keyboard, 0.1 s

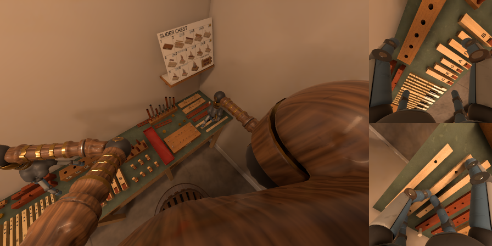R 255 919 651, 0 100 0, -61 0 79, 2, tips 0 -10 178, 117 0 177, 0 11 177, -117 0 177. L -703 735 151, 0 100 0, 91 0 42, 195, tips 0 110 179, 110 0 179, 0 -110 179, -110 0 179. Base. Head -25 56. Camera 1716, 0 83 55, 100 0 0

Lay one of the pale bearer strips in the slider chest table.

R> a9 r13 s2 x2
